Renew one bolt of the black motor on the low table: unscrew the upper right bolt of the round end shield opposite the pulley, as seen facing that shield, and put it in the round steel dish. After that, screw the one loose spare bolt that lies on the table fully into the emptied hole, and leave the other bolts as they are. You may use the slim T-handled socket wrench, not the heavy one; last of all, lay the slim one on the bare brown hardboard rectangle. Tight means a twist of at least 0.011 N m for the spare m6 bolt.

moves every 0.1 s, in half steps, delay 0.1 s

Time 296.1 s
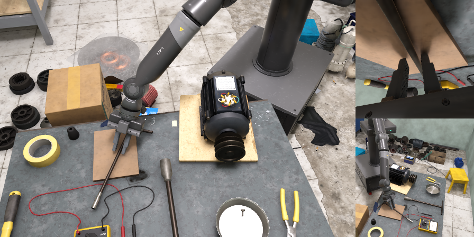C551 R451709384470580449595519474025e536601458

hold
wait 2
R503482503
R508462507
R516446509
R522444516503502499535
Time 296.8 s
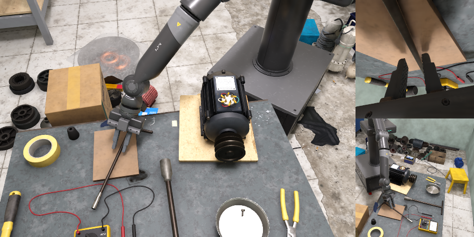C551 R452704384469580449595519474025e533586454

R530436524506504500500
R538434533511504499500
R545432542513504498500
R551434550516504497500
R552432555518506497500e518386497
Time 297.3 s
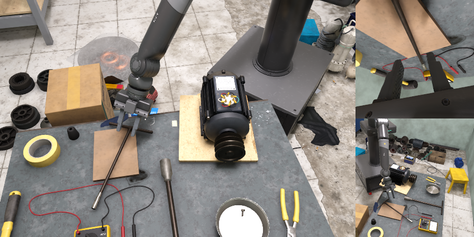C551 R461686393468584456594521472048e531554453

R552434553518506497500
R547438549515506499500
R542446545515504499500
R533460534511504499500
R522472524509504499500
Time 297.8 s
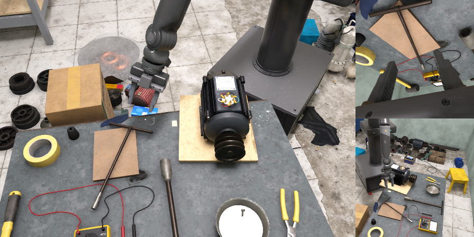C551 R474670404468590470593524471060e538531453

R511488516
hold
R499502504
R501500498
hold
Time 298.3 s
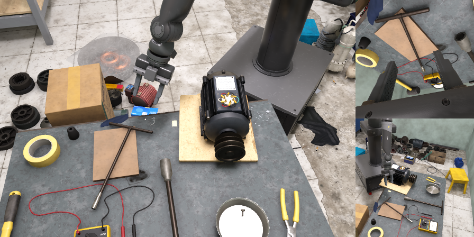C551 R476668407468591473592524470060e542529450

hold
hold
hold
hold
hold
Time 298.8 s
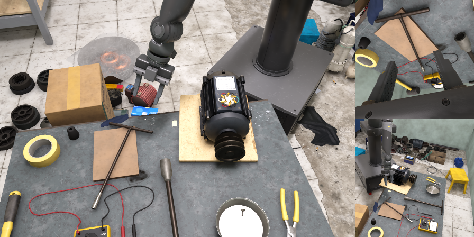C551 R476668407468591473592524470060e542529450

hold
hold
hold
hold
hold
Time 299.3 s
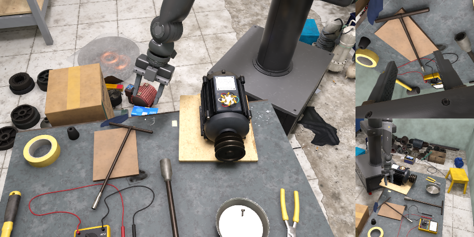C551 R476668407468591473592524470060e542529450

done
